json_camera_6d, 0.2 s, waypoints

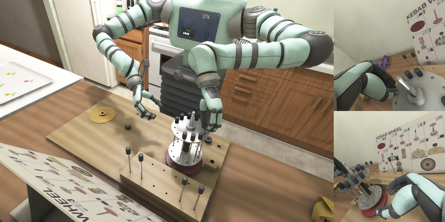R -38 -2 634, 81 58 9, -42 68 -60, 40, tips 13 13 105, 18 66 105, 3 66 105. L 112 46 512, -12 89 44, -38 -45 81, 7, tips 12 -30 104, 18 -51 105, 3 -48 106. Base. Camera 541, 7 -78 -62
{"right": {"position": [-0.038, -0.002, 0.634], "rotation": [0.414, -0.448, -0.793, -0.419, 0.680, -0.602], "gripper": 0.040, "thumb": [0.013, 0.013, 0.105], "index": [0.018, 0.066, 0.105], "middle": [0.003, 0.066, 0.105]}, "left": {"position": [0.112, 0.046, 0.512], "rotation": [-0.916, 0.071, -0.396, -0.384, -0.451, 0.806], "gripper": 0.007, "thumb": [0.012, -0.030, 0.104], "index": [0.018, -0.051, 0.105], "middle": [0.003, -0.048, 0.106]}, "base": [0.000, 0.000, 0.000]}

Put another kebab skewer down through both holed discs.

{"right": {"position": [-0.032, -0.007, 0.642], "rotation": [0.414, -0.449, -0.792, -0.418, 0.679, -0.603], "gripper": 0.040, "thumb": [0.013, 0.013, 0.105], "index": [0.018, 0.066, 0.105], "middle": [0.003, 0.066, 0.105]}, "left": {"position": [0.112, 0.045, 0.512], "rotation": [-0.916, 0.071, -0.396, -0.384, -0.451, 0.806], "gripper": 0.000, "thumb": [0.013, -0.033, 0.103], "index": [0.018, -0.049, 0.105], "middle": [0.003, -0.047, 0.105]}, "base": [0.000, 0.000, 0.000]}
